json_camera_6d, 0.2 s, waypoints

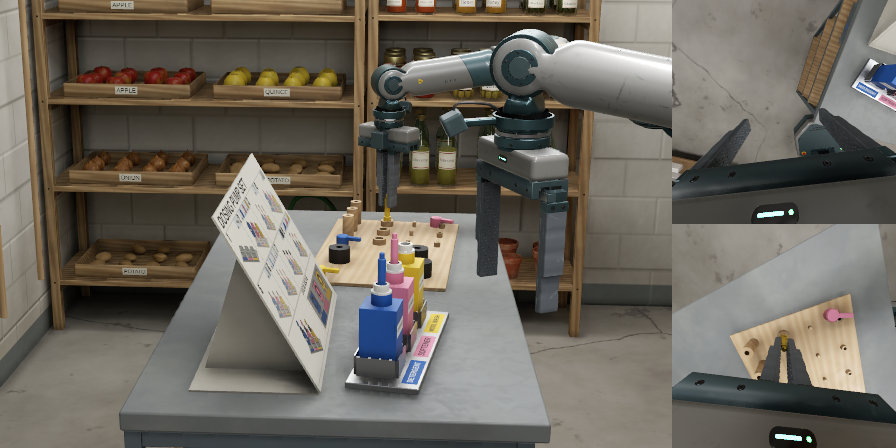R 112 -51 2442, 0 96 27, 80 16 -58, 11. L 212 69 1320, 0 96 27, -36 -25 90, 128. Base. Camera 679, 0 -96 -27
{"right": {"position": [0.112, -0.051, 2.442], "rotation": [0.598, -0.212, 0.773, 0.802, 0.164, -0.575], "gripper": 0.011}, "left": {"position": [0.212, 0.069, 1.320], "rotation": [-0.933, 0.097, -0.346, -0.359, -0.254, 0.898], "gripper": 0.128}, "base": [0.000, 0.000, 0.000]}

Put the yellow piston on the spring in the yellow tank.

{"right": {"position": [0.113, -0.065, 2.394], "rotation": [0.597, -0.212, 0.773, 0.802, 0.162, -0.575], "gripper": 0.000}, "left": {"position": [0.212, 0.069, 1.320], "rotation": [-0.933, 0.097, -0.346, -0.359, -0.255, 0.898], "gripper": 0.128}, "base": [0.000, 0.000, 0.001]}
